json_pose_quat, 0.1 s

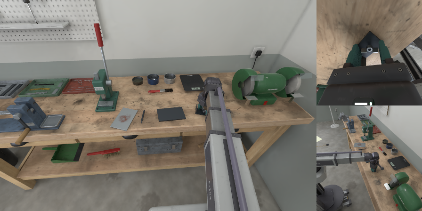R 633 -149 26, 0 0 -100, -83 -56 0, 47. Base. Camera 38 165 626, 73 -4 -68, -6 -100 0
{"arm": {"position": [0.633, -0.149, 0.026], "rotation": [0.002, 0.883, -0.468, -0.001], "gripper": 0.047}, "base": [0.000, 0.000, 0.000]}

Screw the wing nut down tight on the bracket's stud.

{"arm": {"rotation": [-0.002, 0.974, -0.228, -0.002]}}
